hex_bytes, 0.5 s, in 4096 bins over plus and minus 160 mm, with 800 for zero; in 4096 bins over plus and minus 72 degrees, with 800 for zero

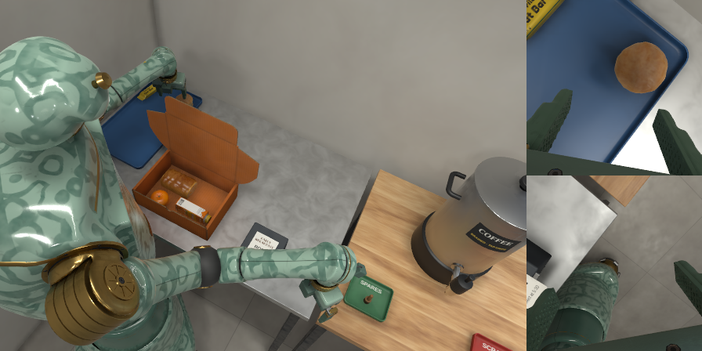R 221 920 297, 0 100 0, 42 0 -91, 110. L -230 1033 1077, 2 96 29, 100 0 -7, 78. Base. Camera 1144, 9 81 57, 99 -11 0

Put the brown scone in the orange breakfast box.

80080080080080080000090493E8558008128064A5800800800
